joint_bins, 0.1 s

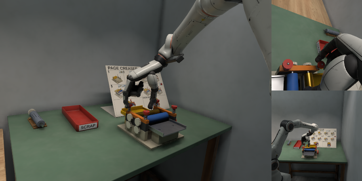R joints 21 31 79 13 89 -129, 662 -82 134, 0 0 -100, 33 94 0, 51, tips 21 16 176, 24 114 178, 9 62 105, -14 57 94, -30 56 84. Torso joints 429. Base. Camera 56 250 335, 87 -45 -20, -44 -89 8

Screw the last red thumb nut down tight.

126 129 127 129 127 130 81 129 130 124 128 125 124 128 128 128 128 128 128 128 128 128 128 128 128 128
